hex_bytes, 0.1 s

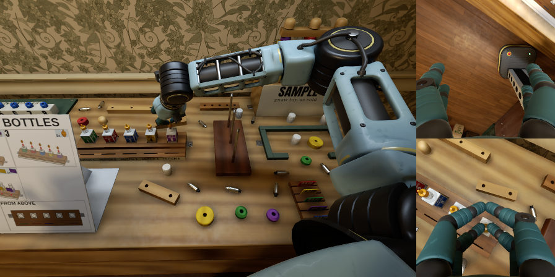R -129 395 457, -29 82 49, 86 0 51, 0, tips 19 -7 130, 19 6 130, -19 9 131, -19 -8 131. L -487 278 -45, 0 100 0, 86 0 51, 112, tips 19 66 131, 19 -66 131, -19 -66 131, -19 66 131. Base. Head -30 48. Camera 519, 0 74 67, 100 0 0

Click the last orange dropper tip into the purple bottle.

800800800800800800FFF800800800800800800800800800800800800800800800800800800000800800800800800800800800800800800800800800800800800
